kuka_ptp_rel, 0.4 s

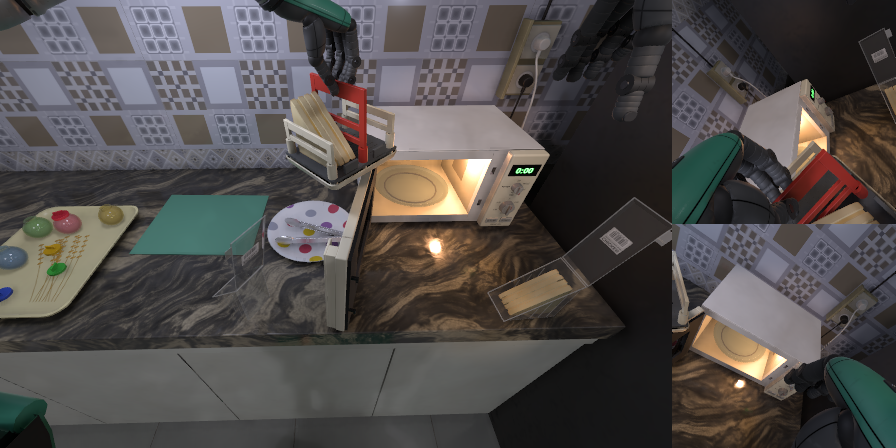R joints -7 134 36 113 113 -64 47, 429 -204 503, 0 0 -100, 100 0 0, 96, tips 15 -12 123, 21 106 124, 4 106 125, -13 107 122, -28 104 102. L joints 111 41 -90 82 114 -61 -13, 551 82 453, 7 -11 -99, -57 81 -13, 0, tips 16 -45 123, 21 -60 124, 4 -56 125, -12 -53 121, -28 -57 109. Torso joints 422. Base. Head 8 43. Camera 85 12 597, 72 11 -68, 15 -99 0

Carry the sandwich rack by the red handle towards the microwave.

R: PTP_REL {A1 0.00, A2 -0.05, A3 -0.07, A4 0.08, A5 -0.07, A6 0.06, A7 0.03}
L: PTP_REL {A1 0.55, A2 -10.72, A3 -1.36, A4 -4.50, A5 -1.85, A6 2.87, A7 5.33}
